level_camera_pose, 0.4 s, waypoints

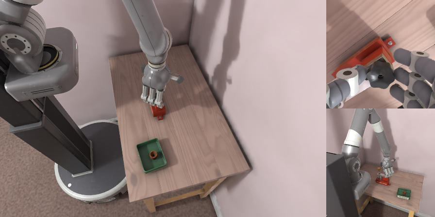R -23 659 504, 0 100 -1, -42 -1 -91, 38, tips 0 -32 176, 30 27 178, 0 30 178, -30 26 178. Camera 798, 0 83 55, 100 0 0
R494665376500600499458499409038t500500500i500500500m500500500r500500500

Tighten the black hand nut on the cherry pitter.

R494665376500600500455500411018t500525491i500487497m500487496r500488497
